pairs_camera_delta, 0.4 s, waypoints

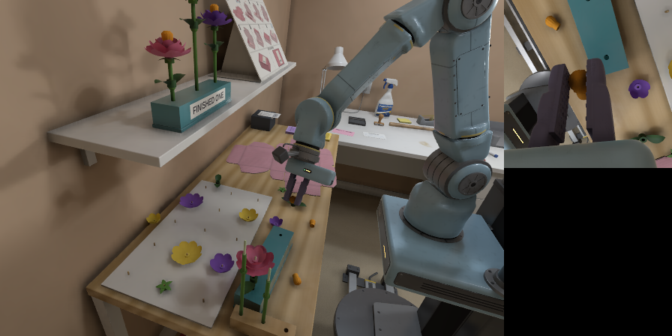R 87 66 614, -31 95 8, -84 -31 45, 15. Base. Camera 535, 6 -87 -50

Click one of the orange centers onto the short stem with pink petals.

position x=-31 y=-8 z=-57 rotation rx=-18.1 ry=-6.2 rz=+10.7 grip=-6
